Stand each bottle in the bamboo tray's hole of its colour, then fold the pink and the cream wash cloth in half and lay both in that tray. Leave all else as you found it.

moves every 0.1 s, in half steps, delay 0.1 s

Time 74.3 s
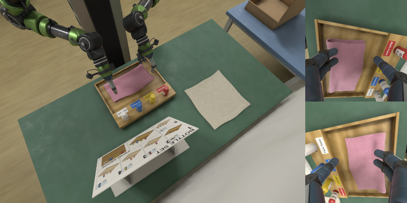C567 R451684349507599489452513587076t500453646i512546646m488545647e358626406 L497684380506599490562488422076t500547645i512454647m488454647e510633482

R587470399 L592470401505502502500
R588468401506498504500 L593470403505502502500
R587468403506498504500 L591468404505504502500
R587468405506498504500 L592468405505504502500
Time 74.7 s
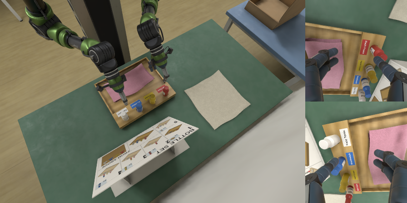C567 R468679330505600494451507587076t500453646i512546646m488545647e387638398 L514679361504600494561493421076t500547645i512454647m488454647e496639464

R587468405506498504500 L590468406506502504500
R587468405506498504500 L590468406506502504500
R587468405506498504500 L590468406506502504500
R587468405504498505500 L590468406505504502500
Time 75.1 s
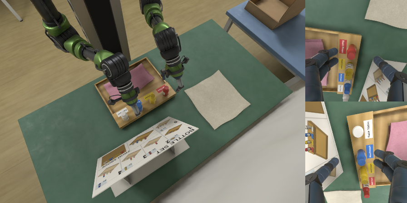C567 R483674314502600498449503586076t500453646i512546646m488545647e408641383 L529674345501600498560498420076t500547645i512454647m488454647e498641442

R586468408504498505500 L586468408505502502500
R574472420504498505500 L575472422503502503500
R558476438503498503500 L560476437503502501500
R534484463 L536484462
